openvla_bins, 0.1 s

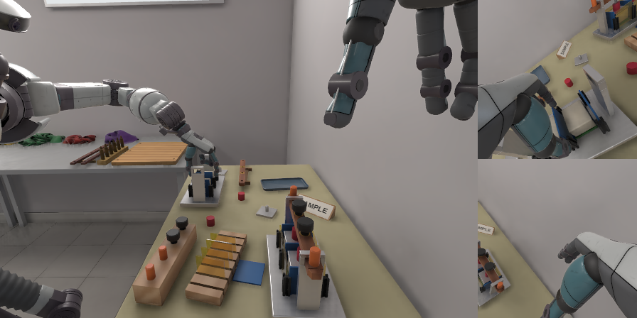R 153 -53 243, 2 95 32, 93 -14 35, 119, tips 21 -14 152, 30 130 154, 6 130 155. L -142 52 1009, 2 94 33, -100 0 6, 50, tips 21 -12 153, 22 -109 155, 9 -54 83. Base. Camera 461, -2 -95 -32

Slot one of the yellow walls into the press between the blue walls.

128 128 128 128 128 128 255 128 128 128 128 128 128 128 128 128 128 126 127 128 128 128 109 128 128 128 128 128 128 128 129 130 128 128 128
